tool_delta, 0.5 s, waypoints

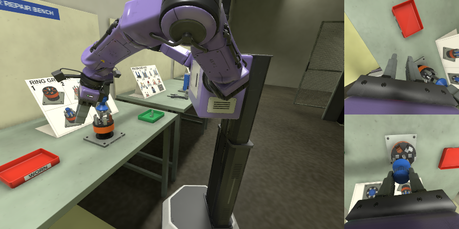R -319 233 729, -11 99 -5, -29 -8 -95, 37. L -303 231 504, -41 91 -1, -45 -20 87, 26. Base. Camera 432, 2 38 93, 100 -6 0

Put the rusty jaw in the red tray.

R484456494486487544490 L495505501500500502500 B500500500
